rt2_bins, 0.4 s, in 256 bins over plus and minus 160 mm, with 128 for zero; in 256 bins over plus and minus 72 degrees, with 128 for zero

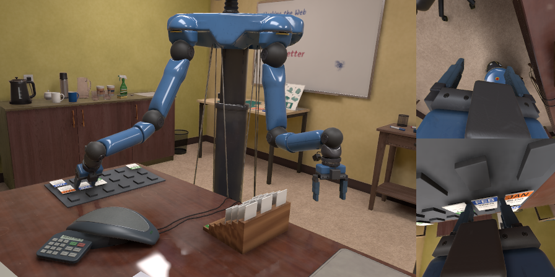R 486 -498 34, -33 -51 -80, 84 -55 0, 60. L 384 490 88, 8 7 -99, 38 -93 -4, 94. Base. Camera 1621 357 598, -93 -26 -25, -28 96 3

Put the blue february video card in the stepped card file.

0 128 128 125 128 128 128 122 128 128 128 128 128 128 0 128 128 128
